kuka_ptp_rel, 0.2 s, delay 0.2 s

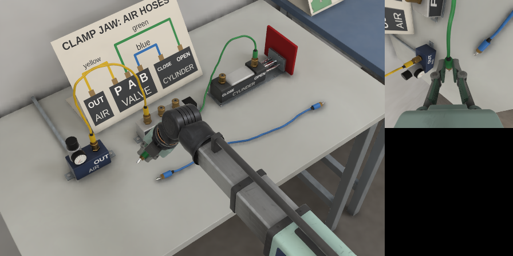R joints 30 90 93 105 15 -61 -115, 743 -335 98, 53 -5 -85, -84 13 -53, 14. Torso joints 660. Base. Camera 275 304 1097, 30 -58 -76, -91 -42 -3

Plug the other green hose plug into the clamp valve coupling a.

PTP_REL {A1 0.74, A2 0.15, A3 -4.4, A4 -4.5, A5 -2.56, A6 5.18, A7 -8.23}
GRIP(0.0)
